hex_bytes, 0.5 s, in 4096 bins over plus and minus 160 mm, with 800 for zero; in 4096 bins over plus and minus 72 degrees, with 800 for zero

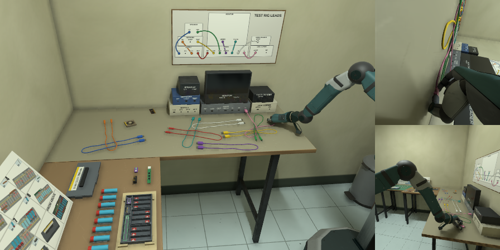R 559 809 1438, 9 56 82, -99 -2 12, 4, tips 18 33 106, 18 60 108, 6 44 65. Base. Camera 1633, 1 51 86, 100 -2 0

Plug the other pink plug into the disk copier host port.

6889EA57A7CC8577DFFFF7F98187F78027F67F4800800800800800800
